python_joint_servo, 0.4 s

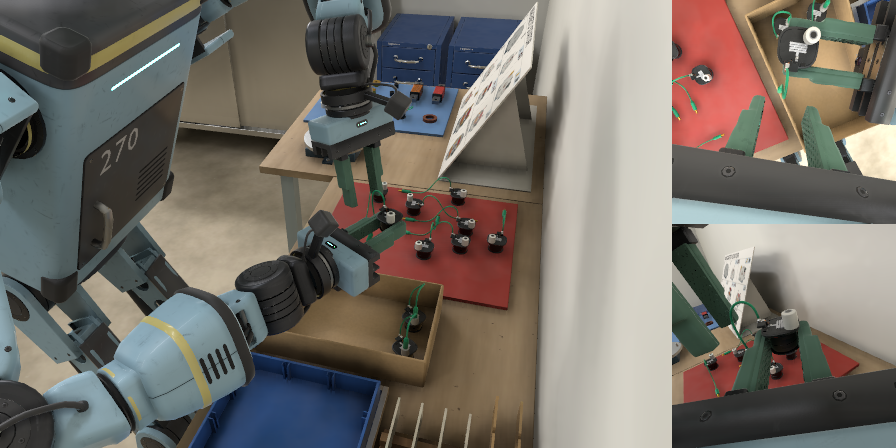R joints 70 45 -73 114 128 6 109, 504 -21 183, 51 86 0, 86 -51 1, 25. L joints 141 17 -116 108 101 -58 50, 457 14 209, 19 -13 -97, -58 -81 0, 37. Torso joints 442. Base. Camera 644 -654 667, -26 76 -60, 95 30 -4
right.servo_j([1.216, 0.786, -1.277, 1.986, 2.228, 0.098, 1.902])
right.gripper.move(0.025)
left.servo_j([2.456, 0.289, -2.018, 1.888, 1.769, -1.019, 0.879])
left.gripper.move(0.037)
torso.move(0.442)
base.move(0.000, 0.000, 0.000)

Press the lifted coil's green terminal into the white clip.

right.servo_j([1.225, 0.788, -1.283, 1.990, 2.232, 0.102, 1.902])
right.gripper.move(0.000)
left.servo_j([2.418, 0.312, -2.095, 1.975, 1.561, -0.878, 0.977])
left.gripper.move(0.026)
torso.move(0.441)
